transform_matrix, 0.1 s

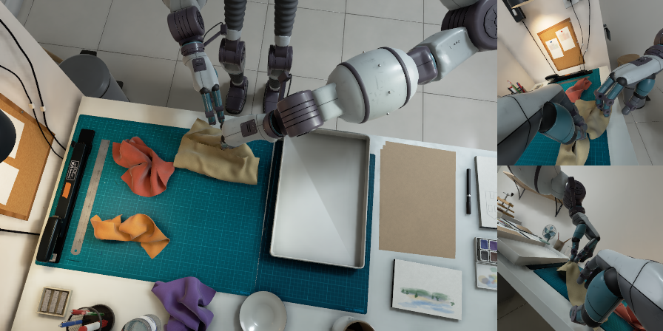R 479 -69 60, 49 26 -83, 79 26 55, 50, tips 21 23 153, 30 93 155, 5 93 155. L 569 6 111, -15 -12 -98, -39 92 -5, 0, tips 20 -49 154, 30 -60 154, 6 -62 155. Base. Camera 924 78 1038, -29 -3 -96, -14 99 1
right matrix: -0.357 0.795 0.491 0.479 0.931 0.257 0.260 -0.069 0.081 0.550 -0.831 0.060; gripper: 0.050; thumb: 0.021 0.023 0.153; index: 0.030 0.093 0.155; middle: 0.005 0.093 0.155
left matrix: -0.909 -0.388 -0.151 0.569 -0.372 0.920 -0.121 0.006 0.186 -0.054 -0.981 0.111; gripper: 0.000; thumb: 0.020 -0.049 0.154; index: 0.030 -0.060 0.154; middle: 0.006 -0.062 0.155
base: 0.000 0.000 0.000

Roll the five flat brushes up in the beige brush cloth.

right matrix: -0.403 0.793 0.457 0.480 0.912 0.310 0.268 -0.072 0.070 0.525 -0.848 0.060; middle: 0.006 0.094 0.154
left matrix: -0.911 -0.387 -0.142 0.567 -0.371 0.920 -0.129 0.007 0.180 -0.065 -0.982 0.109; thumb: 0.023 -0.065 0.149; index: 0.029 -0.053 0.151; middle: 0.006 -0.058 0.152
